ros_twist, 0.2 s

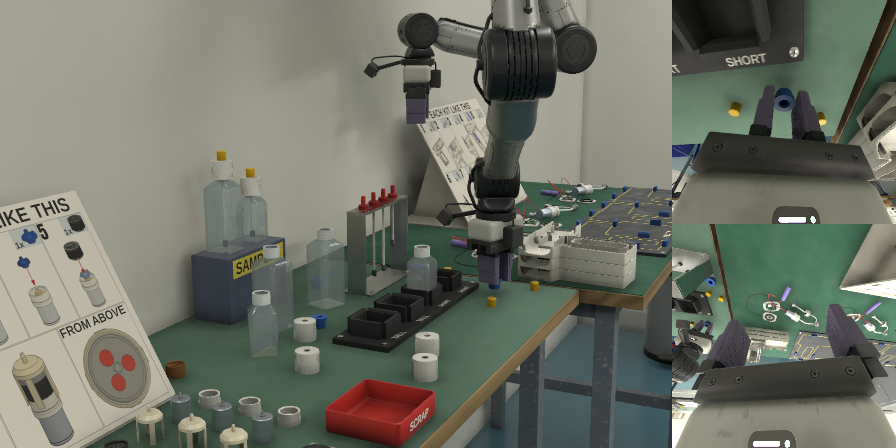R 196 -194 282, 0 0 -100, 0 -100 0, 94. L 37 151 35, 0 0 -100, -61 -79 0, 24. Base. Camera 65 1759 479, 15 -96 -21, -99 -15 -2

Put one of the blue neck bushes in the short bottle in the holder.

right_twist: {linear: {x: 0.000, y: 0.000, z: 0.000}, angular: {x: 0.00, y: 0.00, z: 0.00}}
right_gripper: {position: 0.094}
left_twist: {linear: {x: 0.109, y: 0.073, z: 0.147}, angular: {x: 0.00, y: 0.00, z: -0.97}}
left_gripper: {position: 0.017}
cmd_vel: {linear: {x: 0.000, y: 0.000}, angular: {z: 0.00}}
